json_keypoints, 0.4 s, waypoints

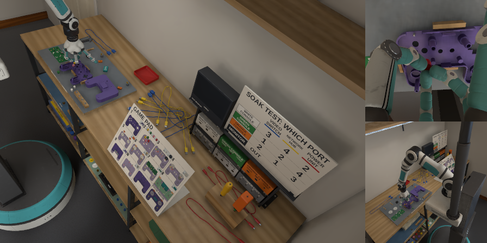R 548 118 878, 0 -1 -100, -86 -50 1, 9, tips 0 -12 132, 105 -34 136, 8 11 133, -7 10 133, -102 -33 138. Base. Camera 40 -1109 1983, 51 37 -78, 73 -66 17
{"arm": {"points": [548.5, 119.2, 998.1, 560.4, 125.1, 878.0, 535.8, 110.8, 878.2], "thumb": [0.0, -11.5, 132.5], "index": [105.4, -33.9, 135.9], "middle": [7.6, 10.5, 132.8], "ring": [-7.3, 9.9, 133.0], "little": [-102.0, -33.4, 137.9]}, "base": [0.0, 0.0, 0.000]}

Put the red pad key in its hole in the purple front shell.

{"arm": {"points": [545.3, 121.5, 978.1, 553.8, 125.7, 858.1, 536.5, 115.6, 858.2], "thumb": [0.0, -9.5, 131.6], "index": [106.6, -34.3, 134.4], "middle": [5.6, 8.6, 130.9], "ring": [-5.5, 8.0, 131.1], "little": [-102.5, -33.4, 137.3]}, "base": [-0.2, 0.4, 0.000]}
